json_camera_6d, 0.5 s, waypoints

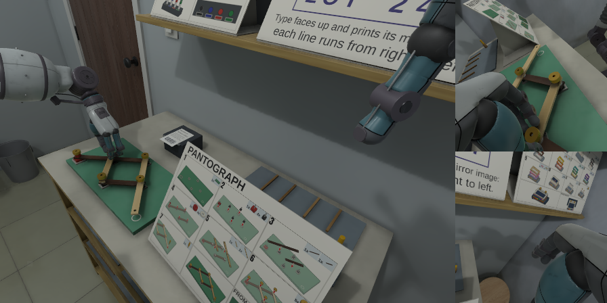R 187 -21 198, -6 82 57, 100 1 9, 119, tips 21 -14 152, 30 130 154, 6 130 155. L -428 -2 895, -8 81 58, -80 -39 45, 25, tips 21 -35 153, 34 -81 155, 9 -81 154. Base. Camera 609, 6 -81 -58
{"right": {"position": [0.187, -0.021, 0.198], "rotation": [-0.069, -0.575, 0.815, 0.996, 0.005, 0.089], "gripper": 0.119, "thumb": [0.021, -0.014, 0.152], "index": [0.030, 0.130, 0.154], "middle": [0.006, 0.130, 0.155]}, "left": {"position": [-0.428, -0.002, 0.895], "rotation": [-0.595, 0.426, -0.682, -0.800, -0.394, 0.452], "gripper": 0.025, "thumb": [0.021, -0.035, 0.153], "index": [0.034, -0.081, 0.155], "middle": [0.009, -0.081, 0.154]}, "base": [0.000, 0.000, 0.000]}

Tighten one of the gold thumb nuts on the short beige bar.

{"right": {"position": [0.187, -0.021, 0.198], "rotation": [-0.069, -0.575, 0.815, 0.996, 0.005, 0.088], "gripper": 0.119, "thumb": [0.021, -0.014, 0.152], "index": [0.030, 0.130, 0.154], "middle": [0.006, 0.130, 0.155]}, "left": {"position": [-0.428, -0.002, 0.894], "rotation": [0.242, 0.574, -0.782, -0.969, 0.096, -0.230], "gripper": 0.027, "thumb": [0.021, -0.034, 0.153], "index": [0.034, -0.081, 0.155], "middle": [0.009, -0.082, 0.154]}, "base": [0.000, 0.000, 0.000]}
